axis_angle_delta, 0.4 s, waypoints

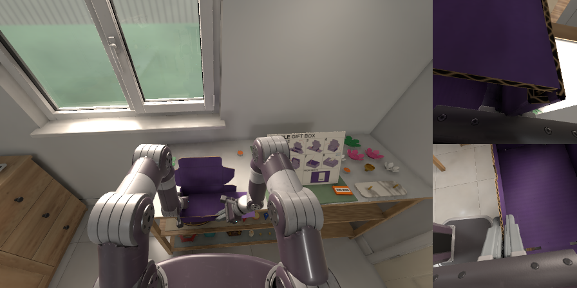R 342 -7 41, -2 65 -76, 100 7 4, 7. L 440 184 24, 57 4 -82, -6 100 0, 14. Base. Camera 22 0 828, 72 0 -69, 1 -100 0

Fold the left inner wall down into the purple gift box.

right position: 0.0 0.0 0.1; rotation: 0.12 0.84 0.52 0.7; gripper: 0.0
left position: 0.0 0.1 -1.2; rotation: 0.02 -0.93 -0.36 1.4; gripper: 1.1
base: 0.0 0.0 0.0
